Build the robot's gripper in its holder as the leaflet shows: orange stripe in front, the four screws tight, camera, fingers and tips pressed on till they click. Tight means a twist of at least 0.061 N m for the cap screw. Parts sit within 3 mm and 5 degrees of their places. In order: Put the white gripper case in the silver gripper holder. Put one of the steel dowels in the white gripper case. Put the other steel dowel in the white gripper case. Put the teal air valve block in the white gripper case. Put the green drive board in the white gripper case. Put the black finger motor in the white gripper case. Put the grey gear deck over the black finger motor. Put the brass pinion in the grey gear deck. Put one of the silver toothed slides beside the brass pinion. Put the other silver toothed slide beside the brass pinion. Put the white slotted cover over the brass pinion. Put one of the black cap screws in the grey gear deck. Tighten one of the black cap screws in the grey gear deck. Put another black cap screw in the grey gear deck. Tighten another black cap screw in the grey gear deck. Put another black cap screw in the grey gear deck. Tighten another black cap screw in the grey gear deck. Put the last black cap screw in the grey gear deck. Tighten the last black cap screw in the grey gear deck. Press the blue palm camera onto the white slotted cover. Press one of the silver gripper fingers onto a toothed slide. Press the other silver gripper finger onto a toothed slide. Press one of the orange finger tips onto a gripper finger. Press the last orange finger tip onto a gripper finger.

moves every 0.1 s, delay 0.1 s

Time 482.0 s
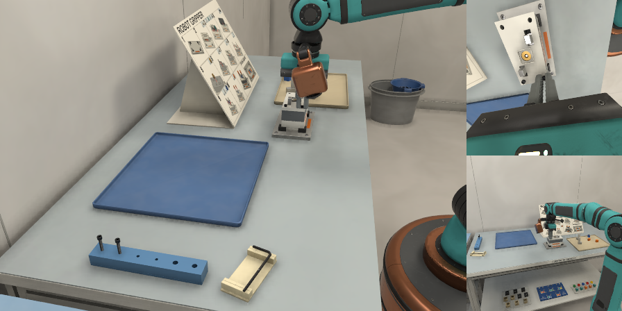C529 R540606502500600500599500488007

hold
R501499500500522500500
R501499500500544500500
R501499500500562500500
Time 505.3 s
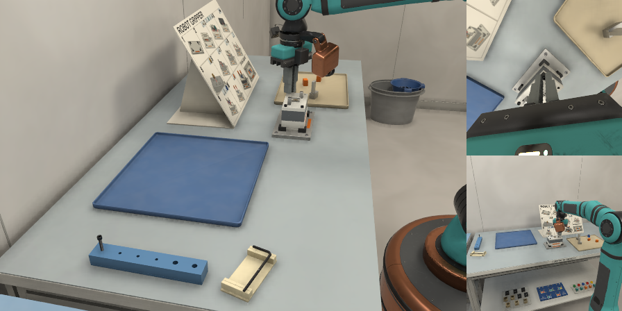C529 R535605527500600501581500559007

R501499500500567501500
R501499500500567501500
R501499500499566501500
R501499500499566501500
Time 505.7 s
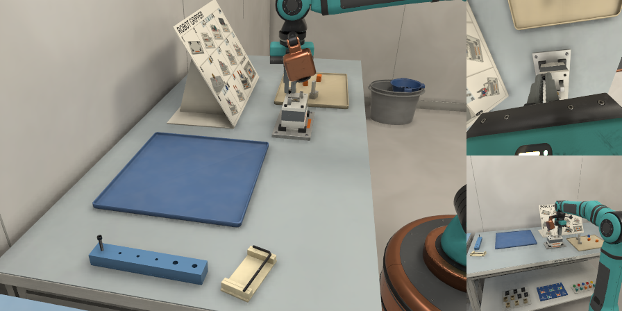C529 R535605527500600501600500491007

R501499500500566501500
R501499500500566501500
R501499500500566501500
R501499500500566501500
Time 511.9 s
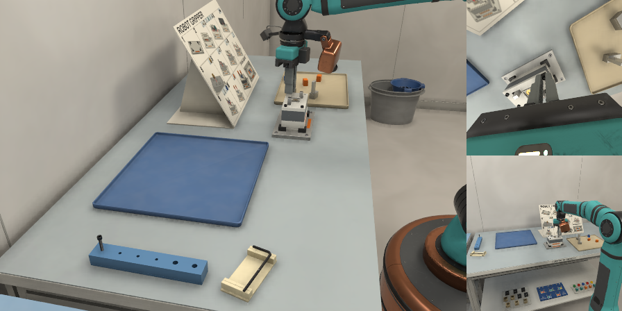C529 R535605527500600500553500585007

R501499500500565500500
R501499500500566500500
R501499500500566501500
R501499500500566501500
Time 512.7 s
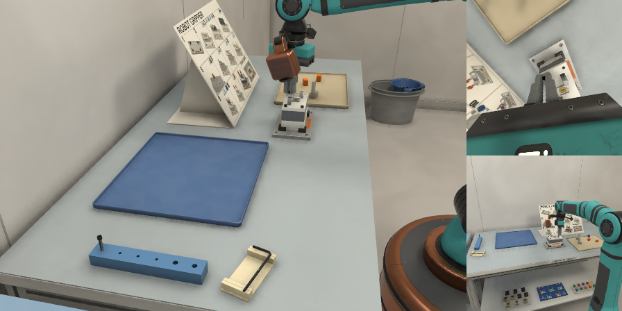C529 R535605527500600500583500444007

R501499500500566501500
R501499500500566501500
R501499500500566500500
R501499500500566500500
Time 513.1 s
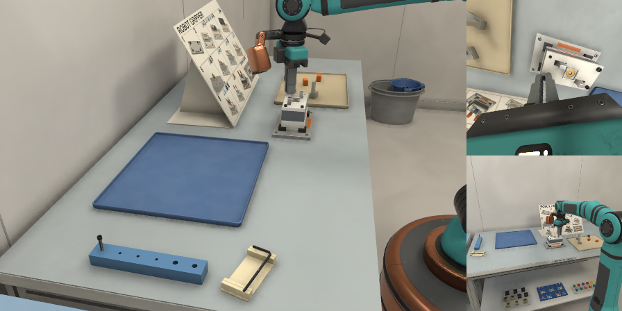C529 R535605527500600500517500401007

R501499500500566500500
R501499500500567500500
R501499499500567500500
R501499499500566500500
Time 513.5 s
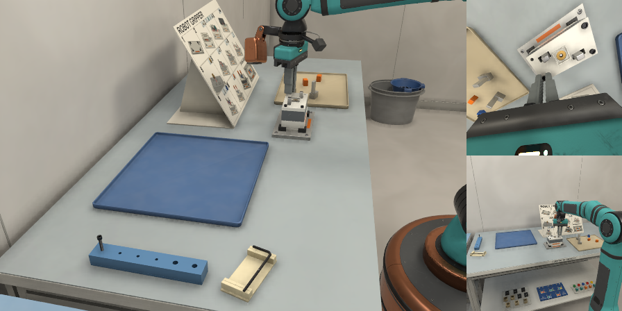C529 R535605527500600500440500420007

R501499499501566500500
R501499499500566500500
R501499499500566500500
R501499499500566500500
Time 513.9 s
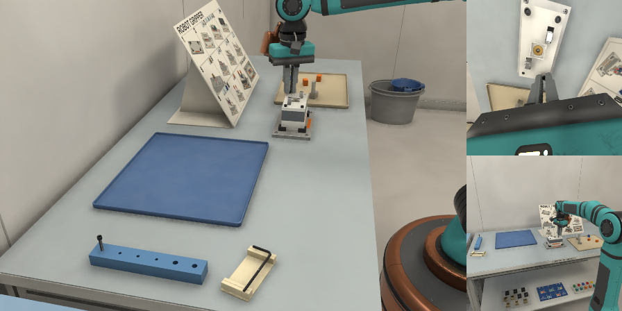C529 R535605527500600500401500488007

R501499499500566500500
R501499499500566500500
R501499499500566500500
R501499499500567500500
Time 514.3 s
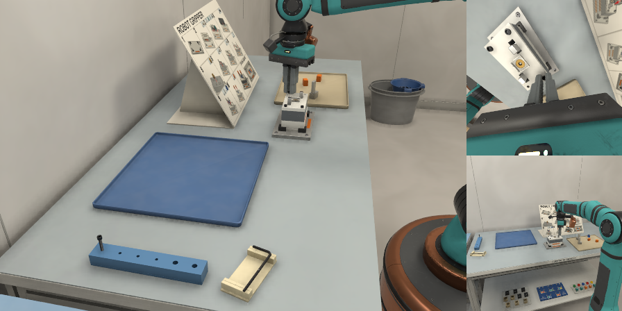C529 R535605527500600500423500564007

R501499499500567500500
R501499500500556500514
R501499500500534500505
R501499500500514500500
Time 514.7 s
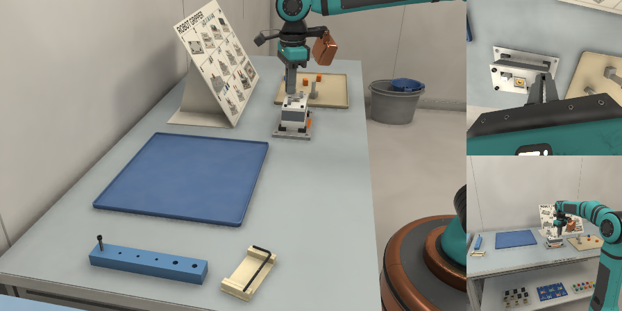C529 R535605527500600501487499599017

hold
R501499500500490500500
R501499500500468500500
R501499500500448500500
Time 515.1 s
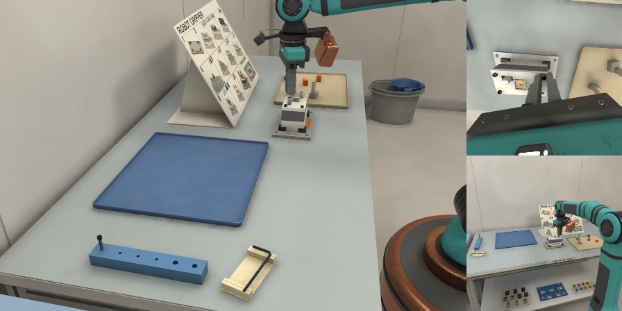C529 R535605527500600501491499600012

R501498500500437500500
R501498499500434500500
R501498499500434500500
R501499499500434500500
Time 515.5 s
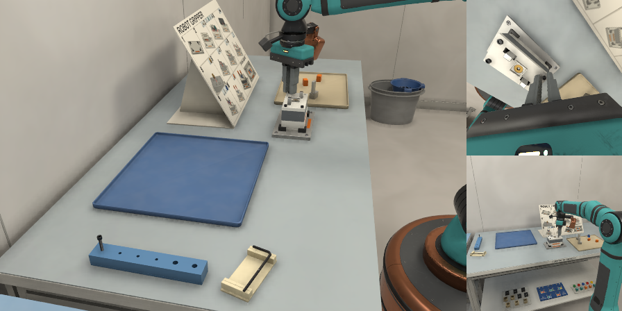C529 R535605527500600500424500564012

R501499500500434500500
R501499500500433500500
R501499500500433500500
R501499500500434500500
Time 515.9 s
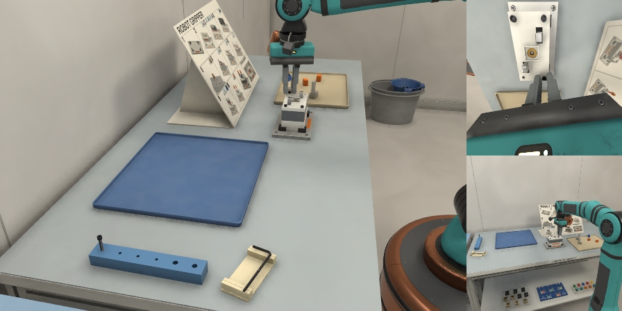C529 R535605527500600500401500489012

R501499500500434500500
R501499500500434500500
R501499500500434500500
R501499500500434500500
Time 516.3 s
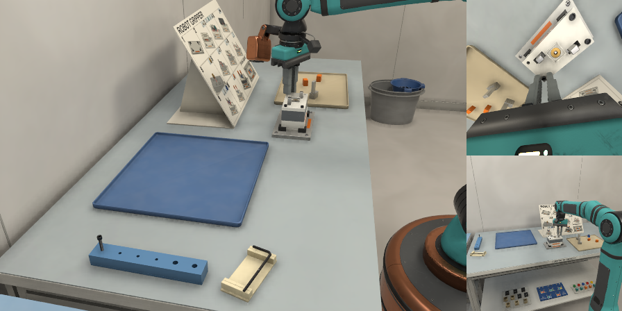C529 R535605527500600501440501420012

R501499500500434500500
R501498500499433500500
R502498500499434500500
R501499500499434500500
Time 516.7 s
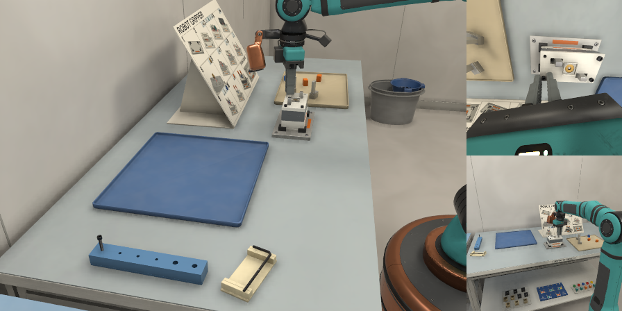C529 R535605527500600501516501401012

R501499500500434500500
R501499500500433500500
R501499500500434500500
R501499500500434500500
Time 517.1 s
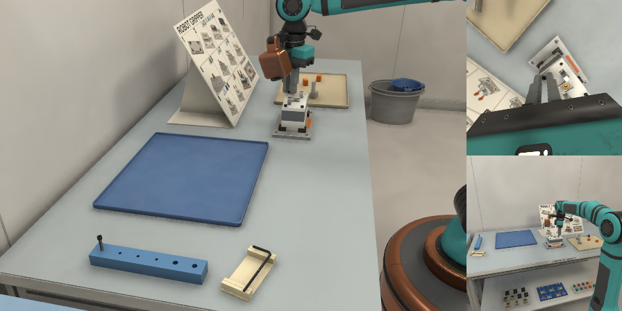C529 R535605527500600500583500444012

R501499500500434500500
R501499500500434500500
R501499500500434499500
R501499500500434499500
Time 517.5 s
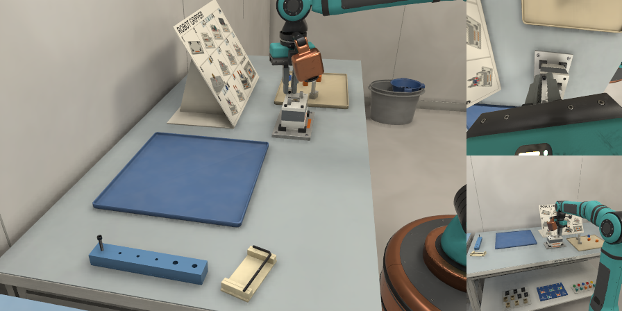C529 R535605527499600500598501521012

R501499500501433499500
R501498500500435500500
R501498500500452500500
R501499500500474500488
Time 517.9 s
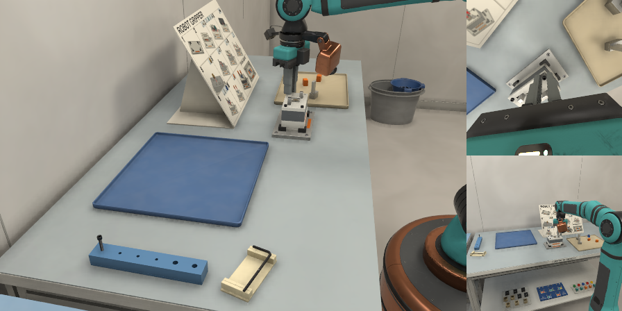C529 R535605527500600500553500585012

hold
hold
hold
hold
hold
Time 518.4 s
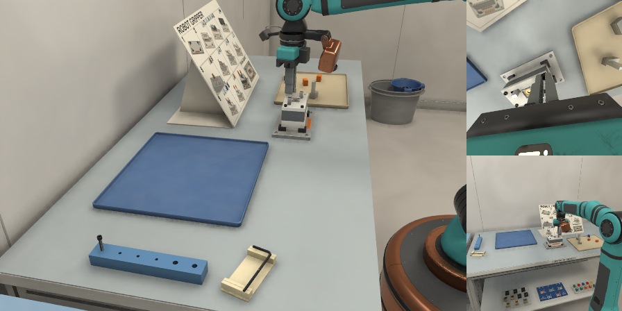C529 R535605527500600500541500591006

R501499500500523500500
R501499500500545500500
R501499500500562500500
R501499500500565501500
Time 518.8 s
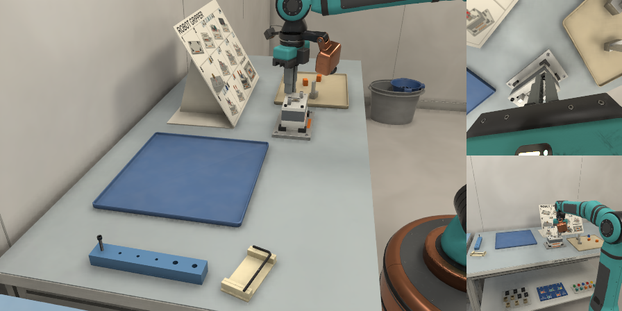C529 R535605527500600501568499573006

R501499500500566501500
R501499500500567501500
R501499500499567501500
R501499500499566501500
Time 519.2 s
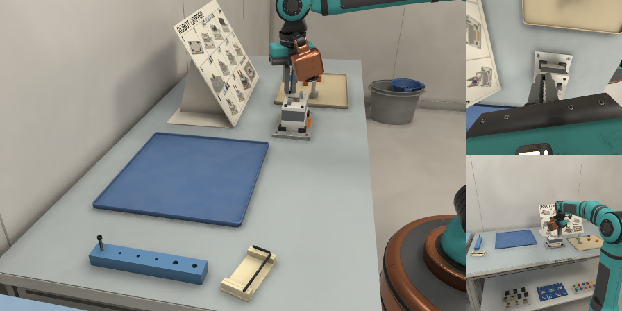C529 R535605527500600501600500501006

R501499500500566501500
R501499500500566501500
R501499500500566501500
R501499500500566501500
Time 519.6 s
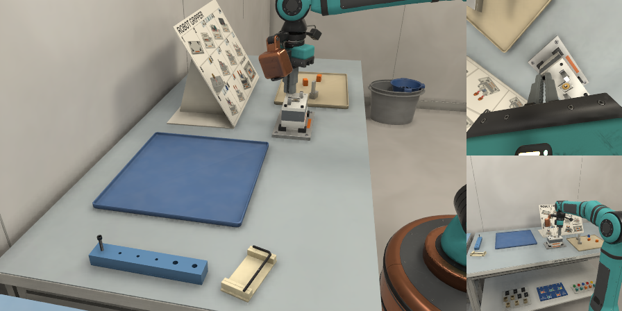C529 R535605527500600500570500429006

R501499500500566500500
R501499500500566500500
R501499500500566500500
R501500500501567501500
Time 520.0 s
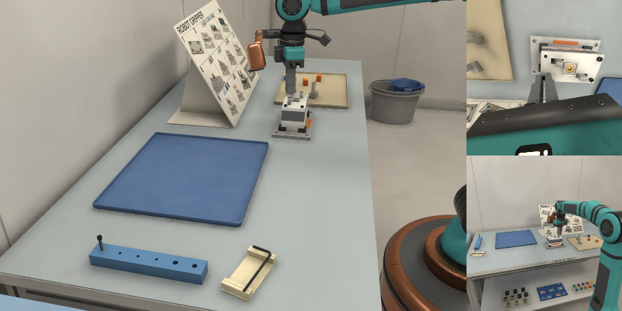C529 R535605527500600500497500400006

R501500500501567500500
R501500500501566500500
R501500500500566500500
R501500500500566500500
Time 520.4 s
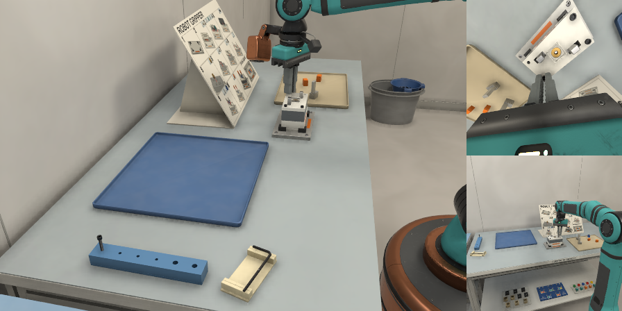C529 R535605527500600500425500433006

R501500500500566500500
R501500500500566500500
R501500500500566500500
R501500500500567500500
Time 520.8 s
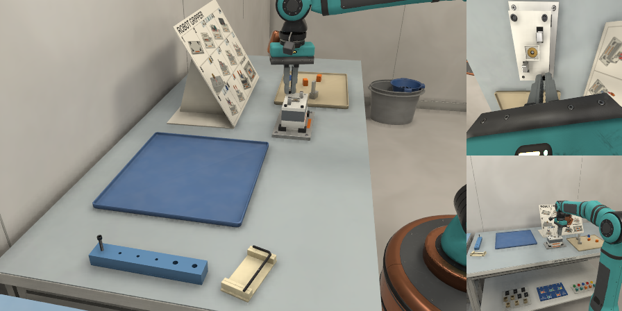C529 R535605527500600500400500508006

R501500500500566500500
R501500500500566500500
R501500500500566500500
R501500500500567500500
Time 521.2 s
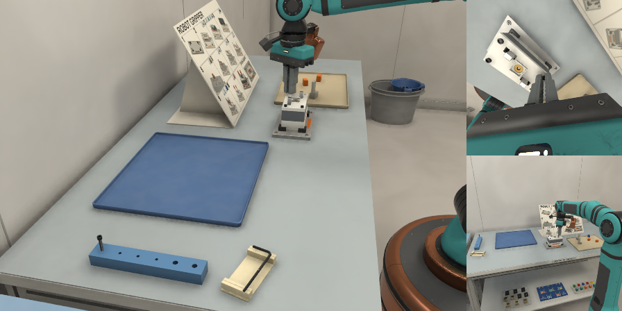C529 R535605527500600500430500571006

R501499500500556500515
R501499500500535500505
hold
R501499499
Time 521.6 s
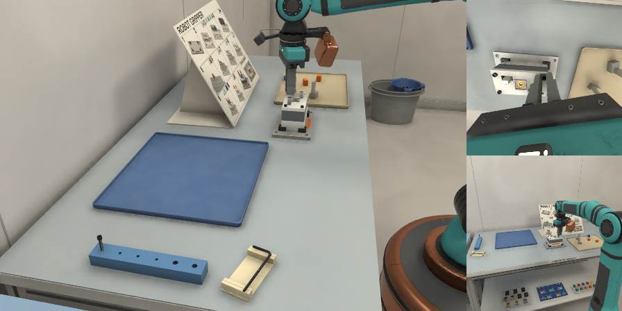C529 R535605527500600501493499600011

R501499499500489500500
R501499500500468500500
R501499500500447500500
R501499500500436500500
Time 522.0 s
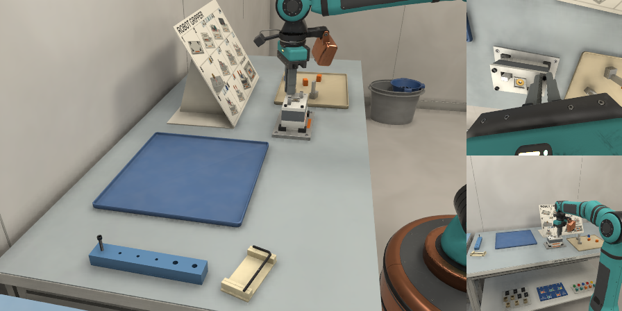C529 R535606527500600501473499596011

R501499500500433500500
R501499500500433500500
R501499500500432500500
R501499500500432500500
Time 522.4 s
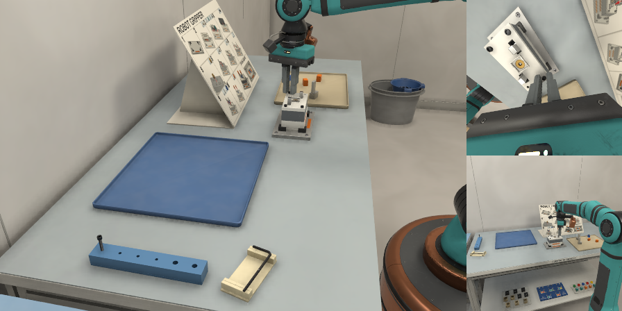C529 R535606527500600500411500547011

R501498500500432500500
R501498500500433500500
R502498500500433501500
R502499500500433501500
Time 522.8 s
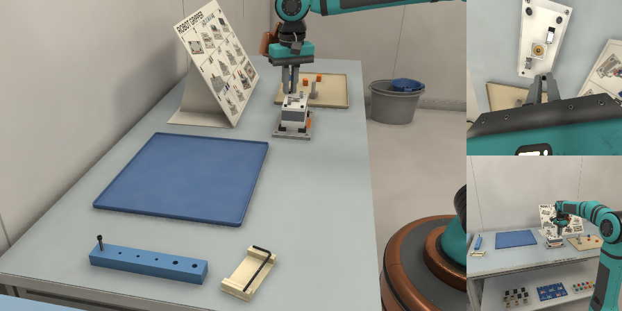C529 R535605527500600500406501466011

R502499500500433501500
R501499500500433500500
R501499500500433500500
R501499500500432500500
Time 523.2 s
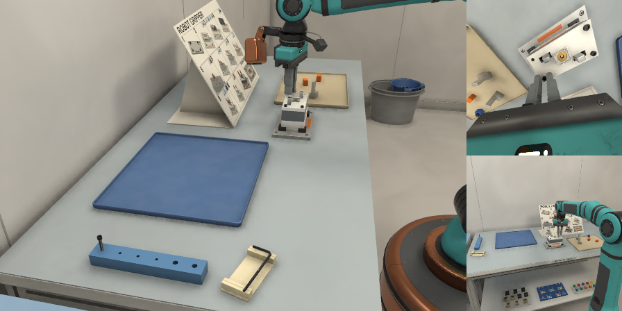C529 R535605527500600500460500408011

R501499500500432500500
R501499500500433500500
R501499500500433500500
R501499500500433500500
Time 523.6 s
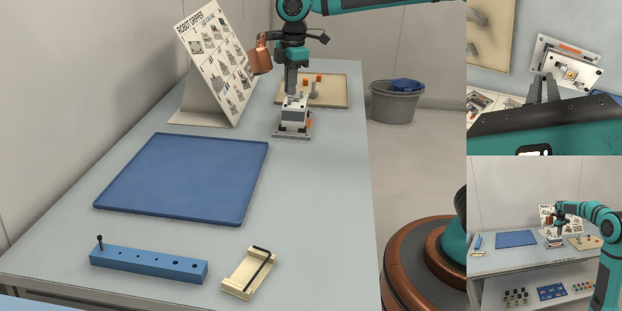C529 R535606527500600500541501409011

R501499500500432500500
R501499500500433500500
R501499500500433499500
R501498500500433499500
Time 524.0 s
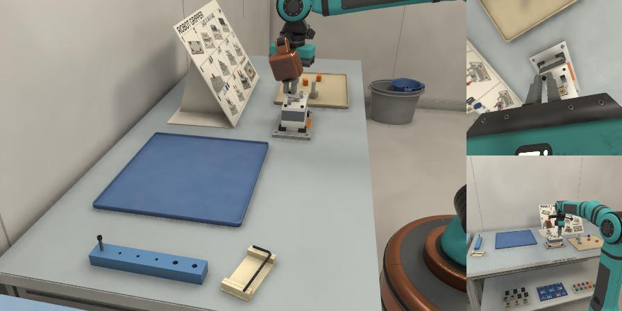C529 R535606527499600500595501468011

R501498500500432499500
R501499500500432500500
R501499500500433500500
R501499500500438500500
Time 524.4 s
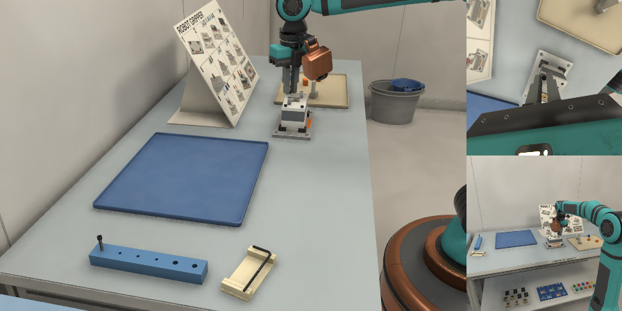C529 R535606527500600500588500548011

R501499500500458500500
R501499499500479500489
hold
hold
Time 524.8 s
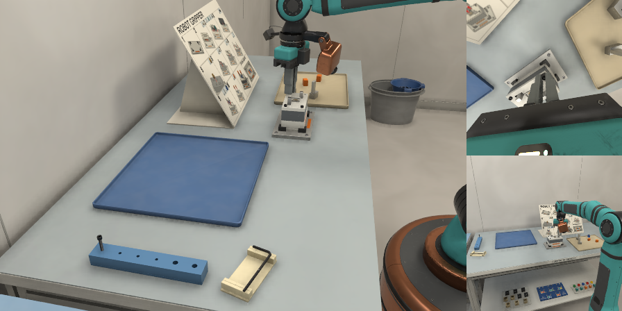C529 R535606527500600500556500583007

hold
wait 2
R501499500500523500500
R501499500500546500500
R501499500500564500500
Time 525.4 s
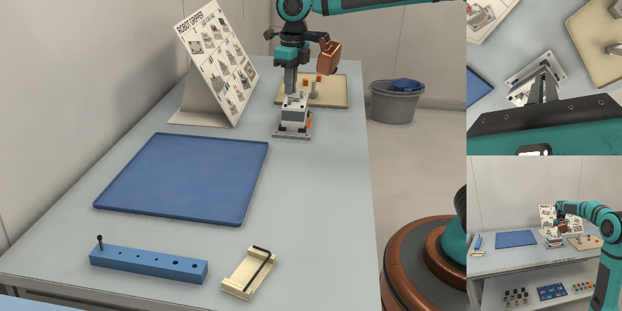C529 R535606527500600500560500580007

R501499500500567500500
R501498500500567500500
R501498500500567500500
R501498500500567501500
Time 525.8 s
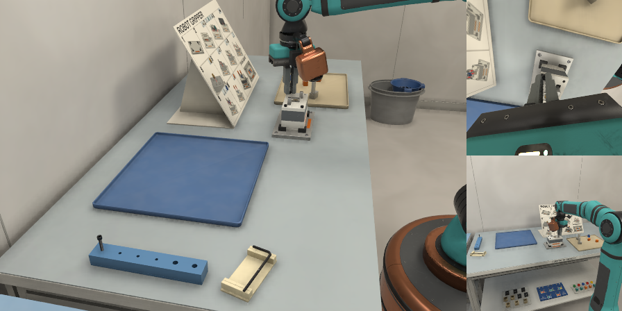C529 R535606527500600500599500513007

R501498500500568501500
R501498500500568501500
R501499500500567501500
R501498500500567501500
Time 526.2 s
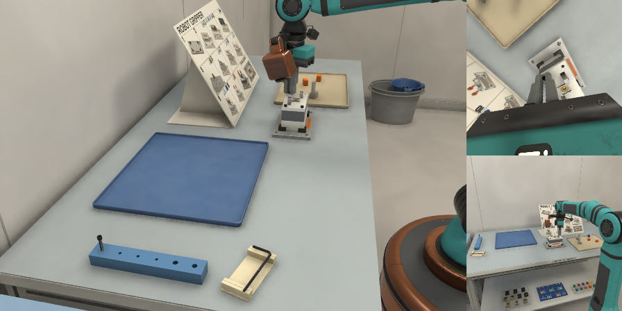C529 R535606527500600500577500436007

R501498500500567501500
R501498500500561501500
R501498500500546500500
R501498500500532500500
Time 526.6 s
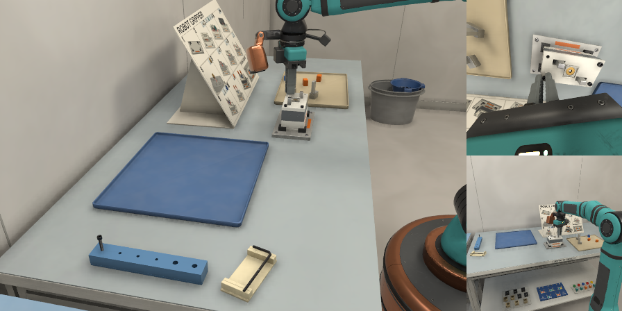C529 R535606527500600500507500400007

R501498500500524500500
R501499500500497500500
hold
R501499500500487500500
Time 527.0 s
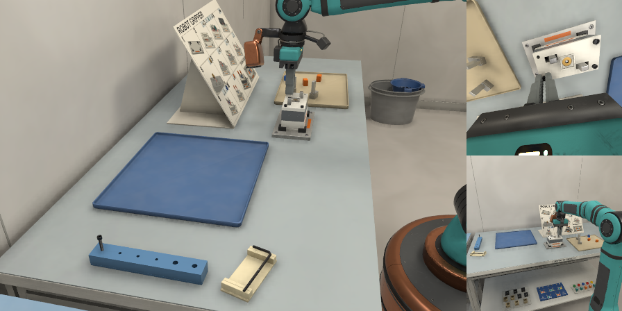C529 R535606527500600500477500403007

hold
hold
R501499500500500500514
R501499500500500500505
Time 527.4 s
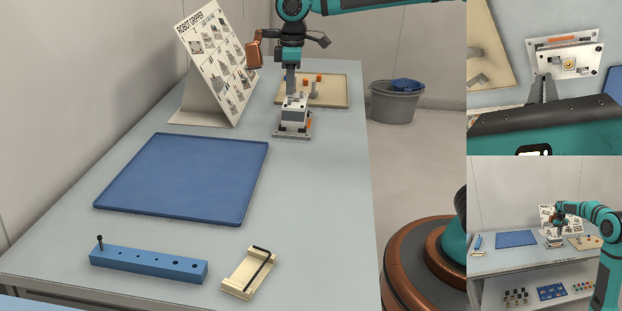C529 R535606527500600500488500401007

R501499500500496500500
R501499500500477500500
R501499500500455500500
R501498500500438500500
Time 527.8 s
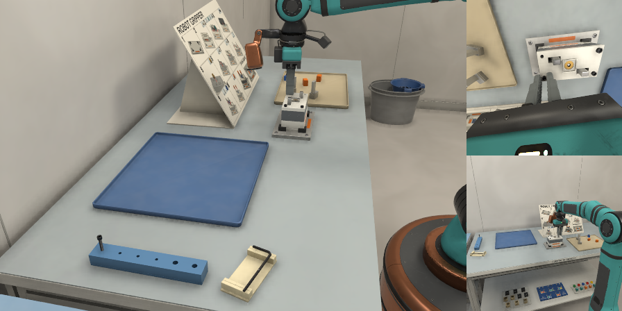C529 R535606527500600500495500400012

R502498500500432500500
R502498500500431500500
R502499500500431500500
R501499500500432500500
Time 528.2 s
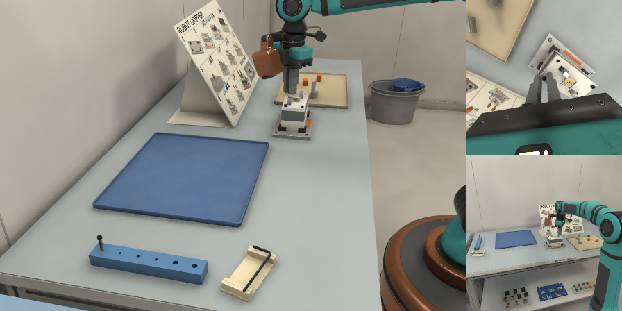C529 R535606527500600500567500426012

R501499500500432500500
R501499500500432500500
R501499500500435500500
R501499500500454500500
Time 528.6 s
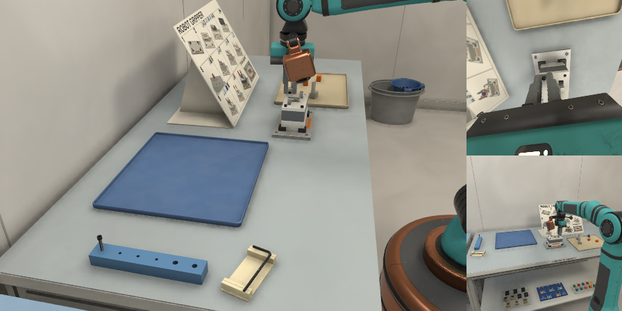C529 R535606527500600500600500500012

R501499499500477500488
hold
hold
hold
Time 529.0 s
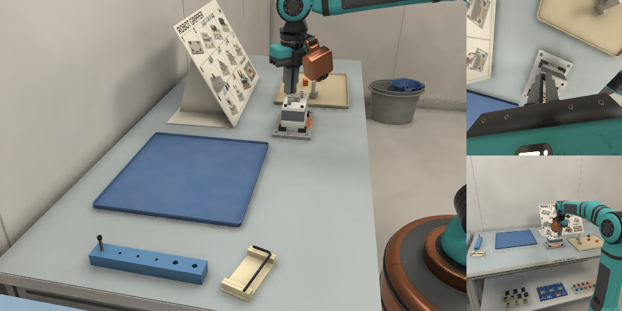C529 R535606527499600500592500540007

hold
R501499500
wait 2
R501499500500522500500
R501499499500544500500
R501499499500562500500
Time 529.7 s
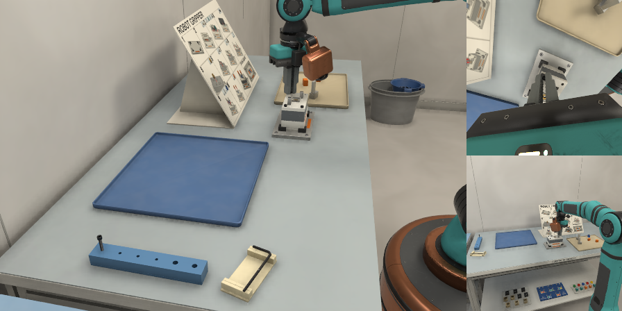C529 R535606527499600500594500535007

R501499499500565500500
R501499499500566500500
R501499500500498500500
hold
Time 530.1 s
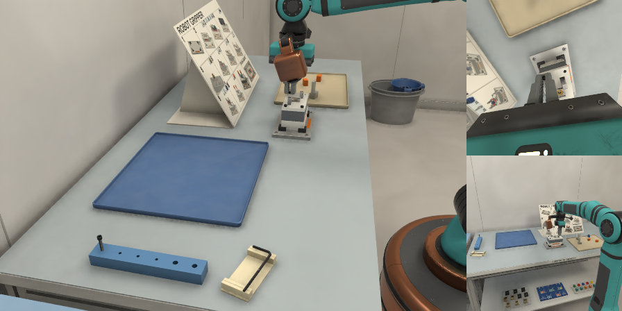C529 R535606527500600501592500460007

hold
hold
hold
R501499500500522500500
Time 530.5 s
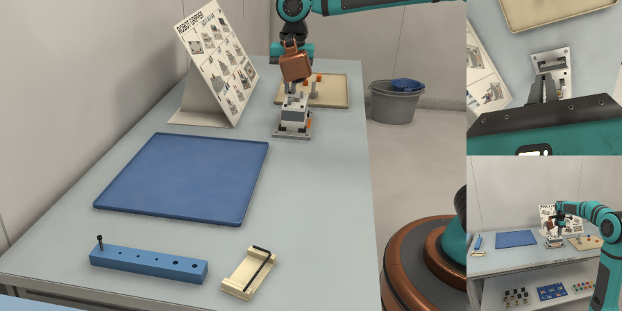C529 R535606527500600501598500480007

R501499500500544500500
R501499500500562500500
R501499500500565500500
R501499500500566501500
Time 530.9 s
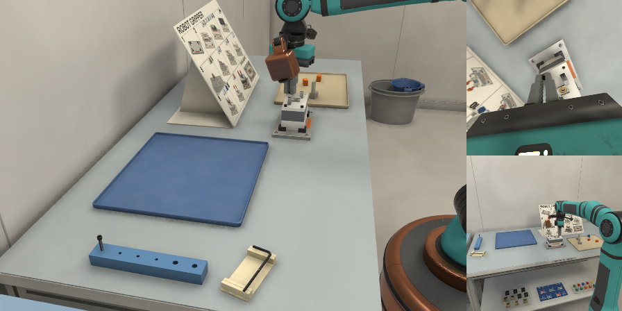C529 R535606527501600501582500443007

R501499500501566501500
R501499500501556500500
R501499500500535500500
R501499500500515500500
